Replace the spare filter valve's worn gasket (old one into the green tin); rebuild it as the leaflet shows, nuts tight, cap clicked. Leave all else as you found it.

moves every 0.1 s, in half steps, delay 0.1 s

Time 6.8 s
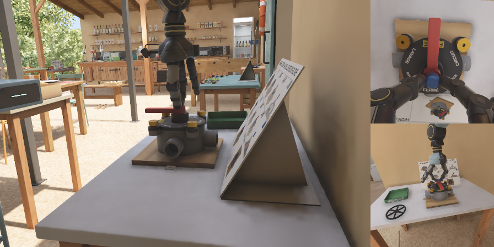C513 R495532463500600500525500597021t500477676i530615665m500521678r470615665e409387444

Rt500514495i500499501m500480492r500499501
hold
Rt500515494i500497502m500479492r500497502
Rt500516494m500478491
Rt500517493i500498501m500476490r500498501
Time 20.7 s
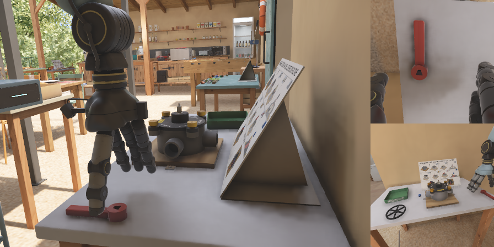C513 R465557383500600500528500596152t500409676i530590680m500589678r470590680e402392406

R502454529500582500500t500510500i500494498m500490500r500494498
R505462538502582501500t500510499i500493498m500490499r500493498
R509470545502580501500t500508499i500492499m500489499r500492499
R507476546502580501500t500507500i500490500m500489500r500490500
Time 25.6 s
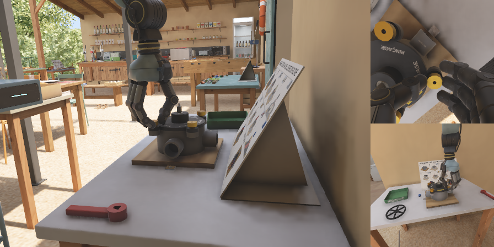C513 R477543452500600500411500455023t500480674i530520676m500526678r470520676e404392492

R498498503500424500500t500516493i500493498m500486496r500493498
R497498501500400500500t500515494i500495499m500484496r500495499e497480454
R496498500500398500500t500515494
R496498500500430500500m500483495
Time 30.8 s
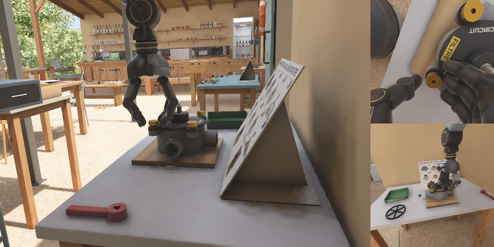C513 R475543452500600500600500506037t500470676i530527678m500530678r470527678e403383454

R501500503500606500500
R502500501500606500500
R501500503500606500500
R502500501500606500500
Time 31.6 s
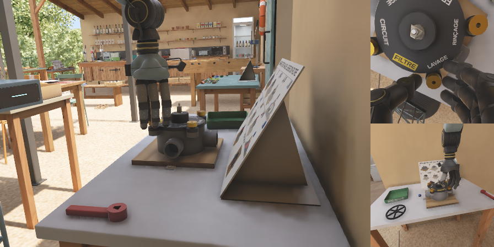C513 R476543453500600500512500401035t500470676i530527678m500528678r470527678e403386473

R503500499500606500500e501518557
R502500501500606500500
R503500499500606500500
R502502497500606500500
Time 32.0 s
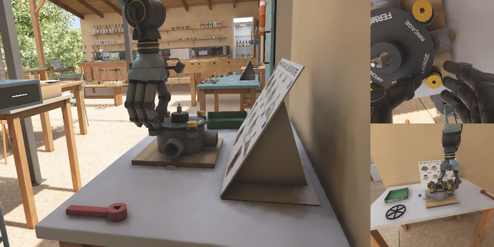C513 R476543453500600500441500419035t500470676i530527678m500528678r470527678e403389484

R501500498500606500500
R499500497500606500500
R499500497500606500500
R499502497500604500500e504534560
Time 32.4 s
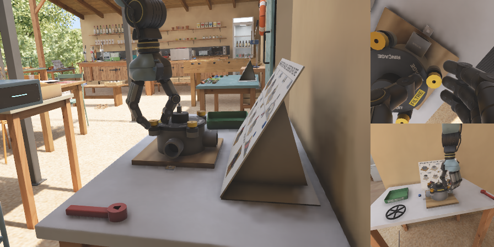C513 R476543452500600500402500481035t500470676i530527678m500528678r470527678e404393494

R501500498500580500500
R500500500500542500500
hold
hold
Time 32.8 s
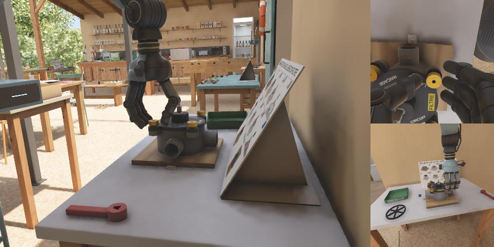C513 R476543452500600500404500527035t500470676i530527678m500528678r470527678e404399503

hold
R501500498500498500500t500501500i500498500m500498500r500498500
R501500498500496500500t500505500i500494500m500495500r500494500
R501500498500496500500t500508500i500491500m500492500r500491500
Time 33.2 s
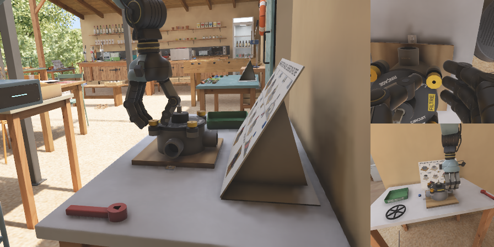C513 R477543452500600500403500526033t500470676i530526678m500527678r470526678e404399503

R500500500500496500500t500511500i500494500m500501500r500494500
R501500498500496500500t500505500i500494500m500501500r500494500
R501500498500490500500t500505500m500501499
R500500500500458500500t500501499i500498499m500495499r500498499
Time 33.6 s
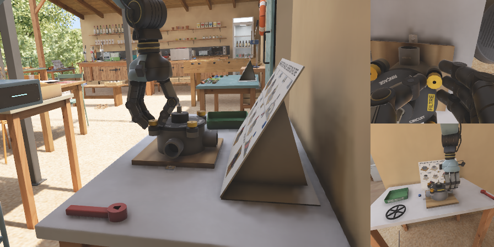C513 R477543452500600500403500523026t500478676i530518678m500527679r470518678e404398503

R499500502500422500500t500506497i500497498m500491498r500497498
R498500503500400500500t500511496i500495498m500489498r500495498
R500498504498394499500t500511495
R498498503498394499500t500511496i500496499m500490497r500496499
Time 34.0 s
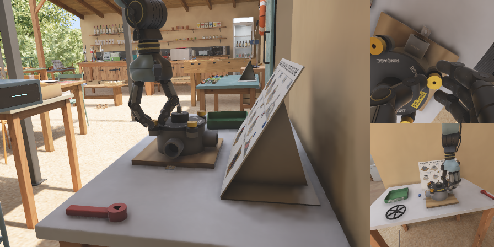C513 R477543452500600500405500470022t500480675i530514677m500526678r470514677e404394496

R496498502500394500500t500511496m500488497
R497498501500394500500
R497498501500392500500
R496498500500392500500i500499500r500499500e498482452
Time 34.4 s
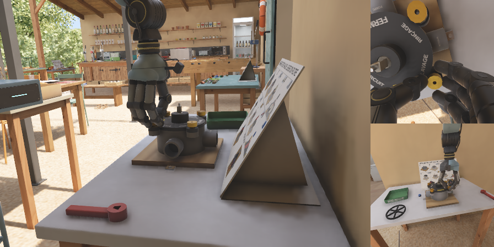C513 R476543453500600500451500413022t500481675i530511676m500526679r470511676e403389485

R496498500500394500500
R497498498500394500500t500511496
R497498498500394500500
R498498496500394500500
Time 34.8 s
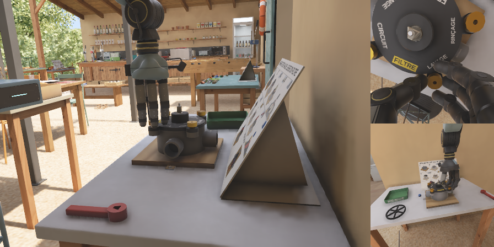C513 R476543453500600499524499403022t500481675i530511676m500526679r470511676e403386475

R498498496500394500500
R499498495500392500500
R499498495500392500500
R500498496500394500500
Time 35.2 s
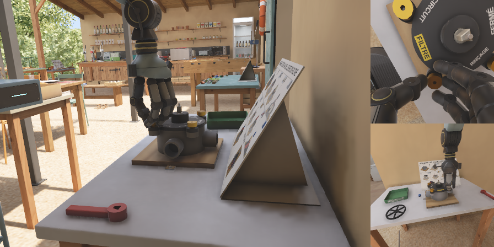C513 R475543453500600499584499446022t500481675i530511676m500526679r470511676e402384465

R500500496500394500500
R503500495500394500500
R503498495499392502500
R503498495499392502500e503502460
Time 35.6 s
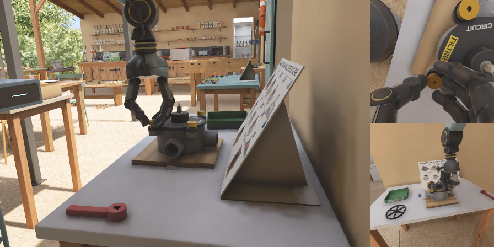C513 R475543452501600500598499518022t500480675i530511676m500526679r470511676e402383455

R504500498500394500500
R504500498500394500500
R504500498500394500500
R505500499499394502500
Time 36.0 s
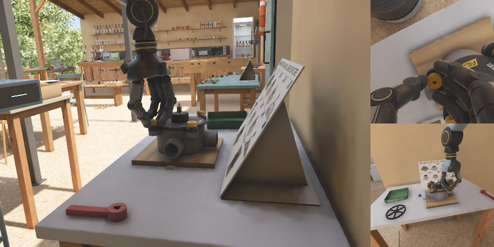C513 R475543451500600500559500581022t500481675i530511676m500526679r470511676e402383447

R505500499500394500500
R504500500500392500500i500499500m500487496r500499500
R503500502500392500500
R503500502499394502500
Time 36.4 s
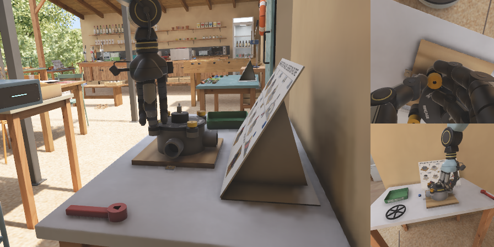C513 R476543451500600500488500599022t500481675i530510676m500526679r470510676e403384437

R503500502500394500500e505510461
R502500504500394500500
R501500503498418499500
R501500503500460500500
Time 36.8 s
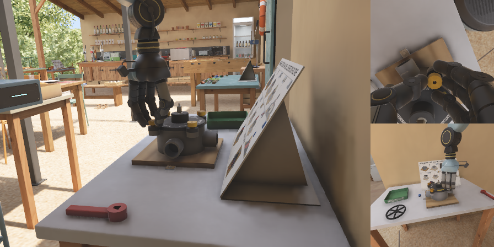C513 R477543451500600500424500565022t500481675i530510676m500526679r470510676e404386429

R499500502500490500500
hold
hold
R499500502500502500500t500508498m500490498
R497500501500510500500t500502499m500497499
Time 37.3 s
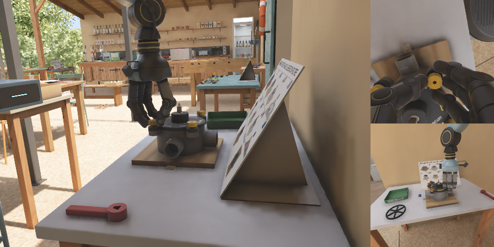C513 R477543451500600500418500558022t500481675i530510676m500526679r470510676e404387426

R497500501500546500500t500499500m500501500
R497500501500582500500i500501500r500501500
R497500501500604500500i500502500m500501500r500502500
R496500500500608500500t500500499m500501500
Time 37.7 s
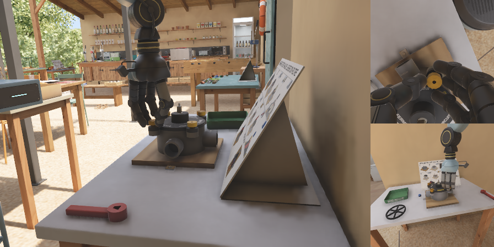C513 R476543451500600500438500579025t500479676i530510676m500527679r470510676e404386430

R496500500500608500500t500498499i500504500m500504500r500504500
R496500500500608500500t500493499i500511501m500506499r500511501
R498498499500608500500t500491500i500514502r500514502
R503498499501608498500i500512502r500512502
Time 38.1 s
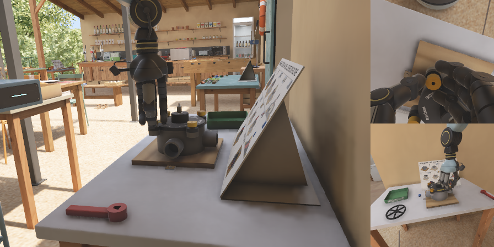C513 R475543451500600500509500600030t500476675i530515676m500529678r470514676e403384439

R499500502500606500500t500497501m500501500
R497500501500606500500i500504500m500498500r500504500
R499500502500606500500t500501500i500502500m500497500r500502500
R499500502500608500500t500501500m500496500
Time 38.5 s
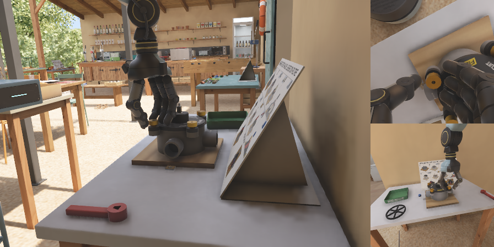C513 R475543452500600500575500566040t500469676i530526678m500533678r470526678e403383448

R499500502500608500500m500497500e498500550
R499500502500606500500m500497500
R499500502501606498500
R501500503501606498500
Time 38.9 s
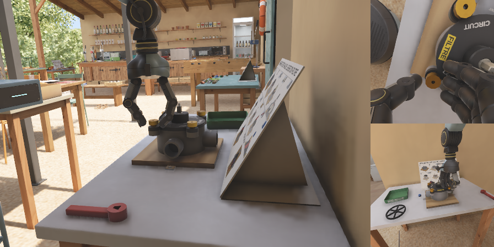C513 R475543452500600500600500497035t500470676i530527678m500529678r470527678e403383457

R501500503500606500500
R501500503502606501500
R502498501502606501500
R503500499500606500500e501510554
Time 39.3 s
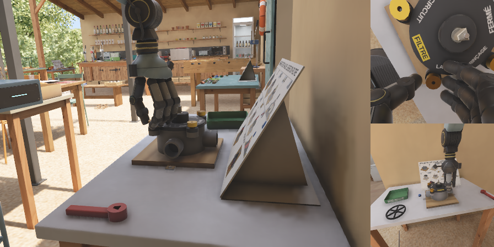C513 R475543452500600500571500429034t500470676i530527678m500528678r470527678e402384466

R502500501500606500500
R501500503500608500500
R501500498500608500500
R503500499500606500500
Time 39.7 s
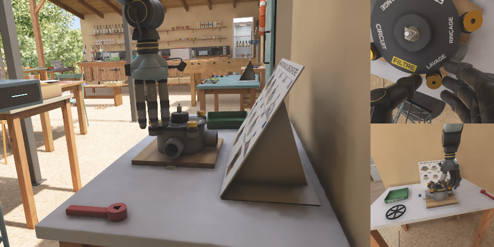C513 R476543452500600500503500400034t500470676i530527678m500528678r470527678e403386476

R503502499500606500500
R503500499500606500500
R501500498500606500500e503524562
R501500498500606500500
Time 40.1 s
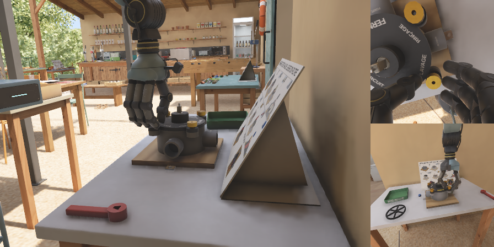C513 R476543452500600500434500425034t500470676i530527678m500528678r470527678e403390486

R499500497500606500500
R499500497500606500500
R499500497500604500500
R501502498500580500500
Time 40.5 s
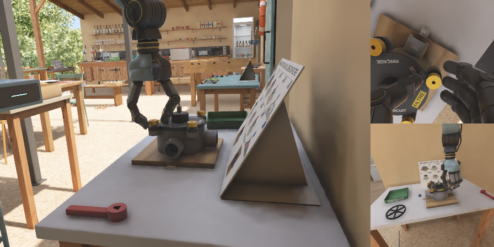C513 R476542452500600500400500490034t500470676i530527678m500528678r470527678e404395498

R501502498500542500500
hold
hold
hold
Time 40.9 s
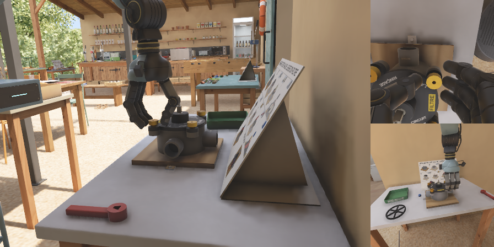C513 R477543452500600500404500527034t500470676i530527678m500528678r470527678e404398503

R500498500500498500500t500503500i500497500m500497500r500497500
R501498498500496500500t500507500i500494500m500493500r500494500
R501500498500496500500t500510500i500491500m500490500r500491500
R501500498500496500500t500501499i500501500m500499499r500501500
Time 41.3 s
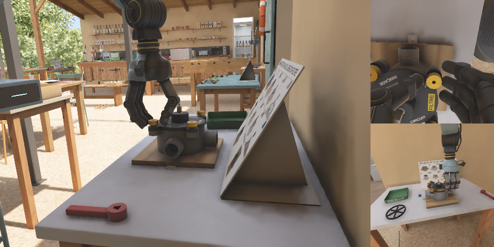C513 R476543452500600500403500525029t500474676i530523678m500526679r470523678e404398503

R500500500500496500500t500502498i500501499m500498498r500501499
R503500499500488500500t500505497i500500499m500495498r500500499
R502500501500458500500t500509496i500496498m500493497r500496498
R502500501500422500500m500493498
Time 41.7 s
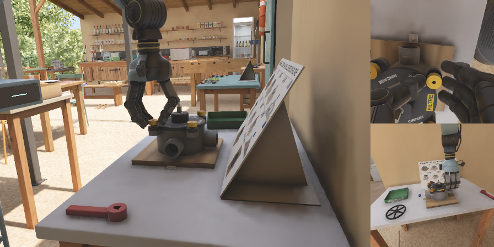C513 R477543452500600500402500519025t500478674i530522677m500526678r470522677e404398502

R499498502500400500500t500508497i500496499m500490497r500496499
R499498502500394500500t500507498m500490498e495474450
R497498501500394500500
R497498501498394499500i500499500r500499500
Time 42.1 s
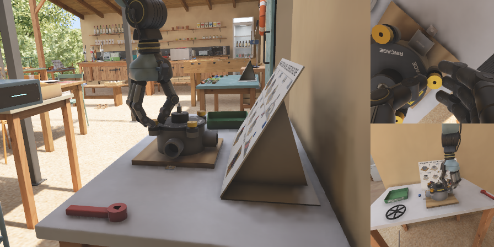C513 R477543452500600500412500452023t500480674i530518676m500526678r470518676e404393493

R497498501500394500500t500508498i500499500m500489497r500499500
R497498501500392500500
R497498501500392500500i500499500r500499500
R497500501501394498500i500499500m500489497r500499500
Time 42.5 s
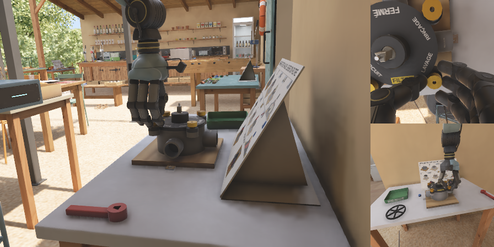C513 R476543453500600500469499405023t500480674i530517676m500526678r470517676e403389483

R498500499500394500500t500509497
R498500496500394500500i500499500m500488497r500499500
R497498498500392500500
R498498496500392500500i500499500r500499500
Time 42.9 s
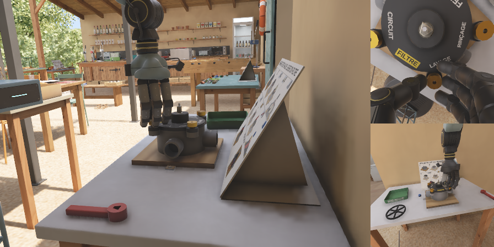C513 R475543453500600500542500409023t500480674i530516676m500526678r470516676e402385472

R499500497500392500500m500488497
R499500497500394500500
R500500496500394500500r500499500e501494459
R500500496500394500500
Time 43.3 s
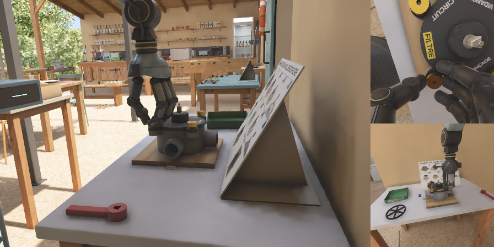C513 R475543452500600500593500463023t500479674i530515676m500526679r470515676e402383462

R501500498500394500500
R502500497500394500500
R502500497499392502500
R502500497499392502500
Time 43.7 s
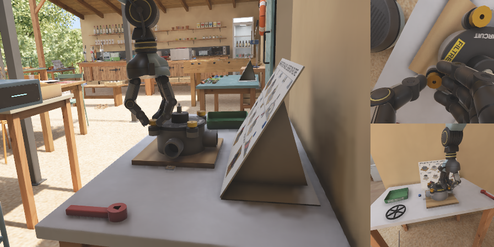C513 R475542451500600500593500536023t500479674i530515676m500526679r470515676e402383454

R501500498500392500500
R503500499500394500500
R503500499500394500500
R503500499499394502500
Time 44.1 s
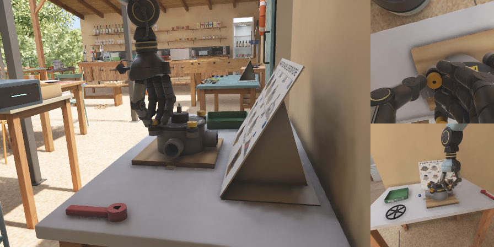C513 R475542451500600500543500590023t500479674i530515676m500526679r470515676e402383444

R503500499500394500500
R503500499500392500500t500510497i500499500m500487496e505508461
R502500501500392500500
R502500501498394499500
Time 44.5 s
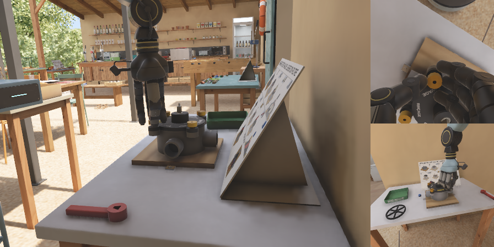C513 R476542451500600500470500595023t500480674i530515676m500526679r470515676e403384435

R502500501498394499500
R501500503500420500500
R500500500500460500500
R500500500500490500500
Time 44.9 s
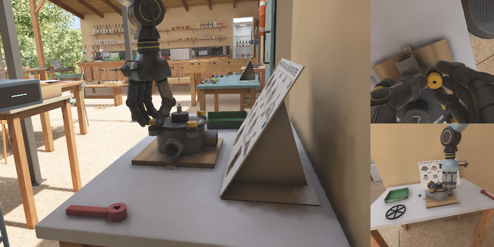C513 R477542451500600500419500559023t500480675i530514676m500526679r470515676e404386427

hold
hold
R497502501500502500500t500507498m500490497
R497502501500510500500t500502499m500497499
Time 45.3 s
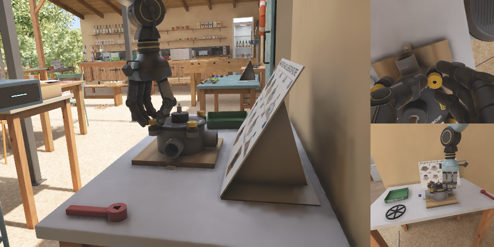C513 R477542451500600500418500558023t500480675i530514676m500526679r470515676e404386426

R497502501500544500500t500499500m500501500
R496500500500582500500i500501500r500501500
R496500500500604500500t500499500i500502500m500501500r500502500
R498498499500608500500m500502500
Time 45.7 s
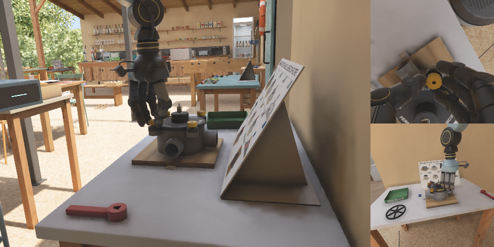C513 R476543451500600500446500584026t500478675i530515676m500527679r470515676e404385430

R498500499502608501500t500497499i500504500m500504500r500504500
R497500501500608500500t500493500i500508501m500504500r500508501
R497500501500606500500t500492501i500509502m500501500r500509502
R497498501500606500500t500495501i500508502m500500499r500508502
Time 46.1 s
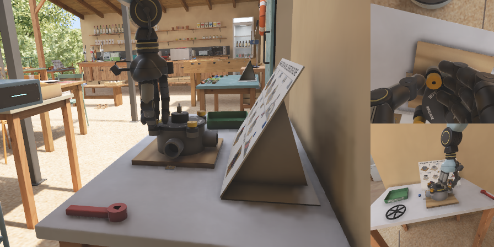C513 R476543451500600500519500598033t500474675i530520676m500530679r470521676e403384439

R500498500500606500500m500498499
R497500501500608500500m500498499
R498500503500608500500i500502500m500498500e497498552
R499500502500606500500r500501500
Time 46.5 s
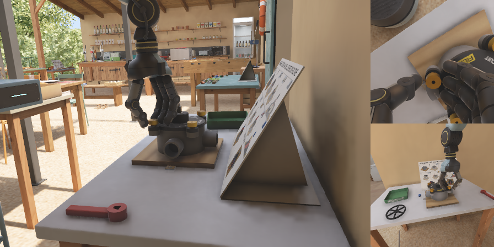C513 R475543452500600500581500559035t500471676i530526678m500529678r470526678e403383448

R501498503500606500500
R499500502500606500500
R499500502501606498500
R499500502501606498500
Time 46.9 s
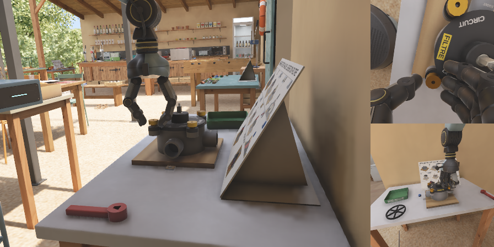C513 R475542452500600500599500488034t500471676i530528678m500528678r470527678e402383457

R502500501500606500500
R502500501502606501500
R502500501500606500500e501510554
R502500501500608500500
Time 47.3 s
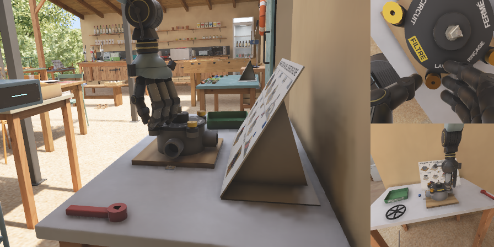C513 R476543452500600500564500423034t500471676i530528678m500528678r470527678e403384466

R502500504500608500500
R502502501500606500500
R501500498500606500500
R501500498500606500500
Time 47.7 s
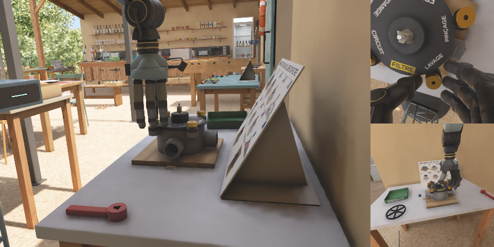C513 R476543452500600500494500400034t500471676i530528678m500528678r470527678e403386476

R503500499500606500500
R501500498500606500500
R501500498500606500500e502524559
R501500498500606500500
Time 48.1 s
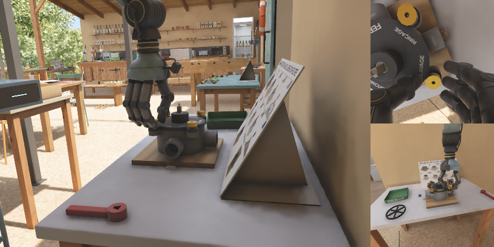C513 R476542452500600500427500431034t500471676i530528678m500528678r470527678e403390486

R501500498500606500500
R501500498500606500500
R499502497500604500500
R499502497500580500500
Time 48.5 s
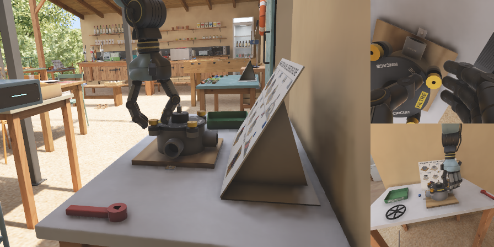C513 R476542452500600500400500499034t500471676i530528678m500528678r470527678e404395498

R498500499500542500500
hold
hold
hold
